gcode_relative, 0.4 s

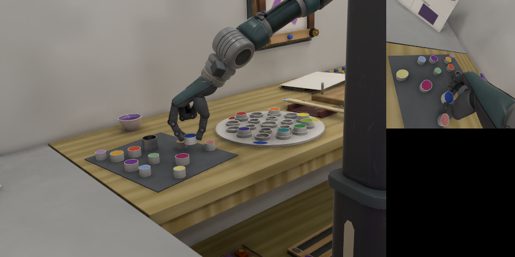R 405 73 48, 0 1 -100, 60 80 1, 24, tips 15 28 124, 24 67 125, 6 66 125, -9 40 63, -21 39 57. Base. Camera -470 439 372, 87 -37 -31, -41 -91 -7

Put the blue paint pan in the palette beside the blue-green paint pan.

G91 G1 X-10.9 Y-74.1 Z25.3 A0.2 B0.2 C-8.7 S8.3
M100 (index) 0.0 -1.1 0.0
M100 (middle) 0.0 -1.1 0.0
M100 (ring) 0.1 -0.1 -2.4
M100 (little) -0.4 0.3 -2.1
